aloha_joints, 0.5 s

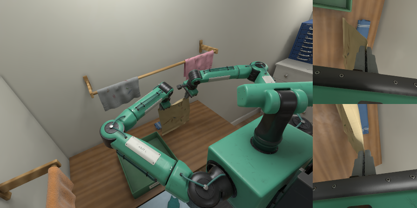R joints 106 33 -93 102 80 -83 -20, 648 -110 1082, 43 1 -90, 90 0 43, 2. L joints 106 31 -94 102 80 -83 -19, 647 98 1080, 43 0 -90, 90 -1 43, 2. Torso joints 597. Base. Camera -105 431 1730, 74 -30 -60, -46 -88 -13
[1.851, 0.542, -1.634, 1.775, 1.398, -1.456, -0.330, 0.02, 1.847, 0.573, -1.624, 1.783, 1.399, -1.452, -0.351, 0.02, 0.597, 0.000, 0.000, 0.000]

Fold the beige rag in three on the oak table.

[1.849, 0.540, -1.634, 1.770, 1.395, -1.454, -0.333, 0.04, 1.846, 0.572, -1.623, 1.776, 1.397, -1.451, -0.355, 0.03, 0.598, 0.000, 0.000, 0.000]
